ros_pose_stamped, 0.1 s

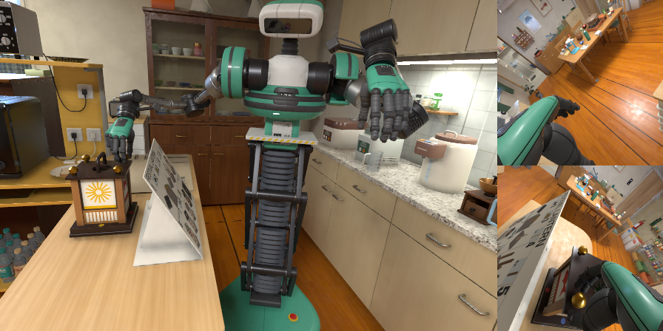R 250 -543 1060, -1 0 -100, 100 5 -1, 36, tips 15 21 125, 23 72 126, 6 72 125, -10 41 61, -21 39 58. L 535 167 1268, 0 0 -100, -100 0 0, 96, tips 15 12 123, 21 -106 124, 4 -106 125, -13 -107 122, -28 -104 102. Base. Camera 1145 -35 1367, -95 -8 -32, -10 99 6
right_pose: {position: {x: 0.2499, y: -0.5431, z: 1.0601}, orientation: {x: -0.690, y: -0.724, z: 0.004, w: 0.002}}
right_gripper: {position: 0.0360}
right_thumb: {thumb_x: 0.0147, thumb_y: 0.0214, thumb_z: 0.1246}
right_index: {index_x: 0.0235, index_y: 0.0724, index_z: 0.1256}
right_middle: {middle_x: 0.0064, middle_y: 0.0723, middle_z: 0.1250}
right_ring: {ring_x: -0.0100, ring_y: 0.0407, ring_z: 0.0613}
right_little: {little_x: -0.0214, little_y: 0.0394, little_z: 0.0578}
left_pose: {position: {x: 0.5346, y: 0.1673, z: 1.2681}, orientation: {x: 0.707, y: -0.707, z: 0.000, w: 0.001}}
left_gripper: {position: 0.0960}
left_thumb: {thumb_x: 0.0150, thumb_y: 0.0120, thumb_z: 0.1231}
left_index: {index_x: 0.0211, index_y: -0.1056, index_z: 0.1242}
left_middle: {middle_x: 0.0040, middle_y: -0.1062, middle_z: 0.1253}
left_ring: {ring_x: -0.0126, ring_y: -0.1069, ring_z: 0.1215}
left_little: {little_x: -0.0282, little_y: -0.1044, little_z: 0.1022}
base: {forward: 0.0000, left: 0.0000, turn_left: 0.000}

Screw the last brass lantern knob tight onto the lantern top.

right_pose: {position: {x: 0.2506, y: -0.5432, z: 1.0612}, orientation: {x: -0.475, y: -0.880, z: 0.002, w: 0.002}}
right_gripper: {position: 0.0361}
right_thumb: {thumb_x: 0.0148, thumb_y: 0.0216, thumb_z: 0.1246}
right_index: {index_x: 0.0235, index_y: 0.0720, index_z: 0.1256}
right_middle: {middle_x: 0.0064, middle_y: 0.0720, middle_z: 0.1249}
right_ring: {ring_x: -0.0100, ring_y: 0.0387, ring_z: 0.0640}
right_little: {little_x: -0.0209, little_y: 0.0395, little_z: 0.0585}
left_pose: {position: {x: 0.5350, y: 0.1672, z: 1.2679}, orientation: {x: 0.707, y: -0.707, z: 0.000, w: 0.001}}
